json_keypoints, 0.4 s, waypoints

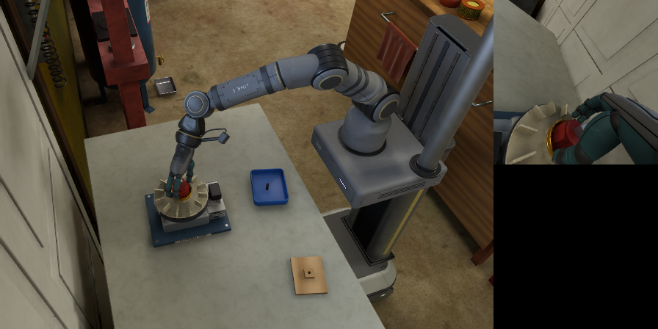R 632 51 130, 6 7 -100, 73 67 9, 53, tips 13 7 105, 18 73 106, 4 73 105. Base. Camera 747 733 1011, -26 -60 -76, -94 34 4
{"arm": {"points": [624.5, 42.8, 249.9, 605.4, 26.6, 127.1, 658.7, 75.5, 133.8], "thumb": [13.1, 7.5, 104.7], "index": [17.7, 72.6, 105.6], "middle": [3.6, 72.8, 105.4]}, "base": [0.0, 0.0, 0.000]}

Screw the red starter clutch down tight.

{"arm": {"points": [625.6, 36.0, 247.8, 612.2, 18.8, 124.4, 656.4, 75.6, 132.9], "thumb": [13.1, 6.5, 104.7], "index": [17.7, 71.4, 105.7], "middle": [3.6, 71.8, 105.4]}, "base": [0.0, 0.1, 0.000]}
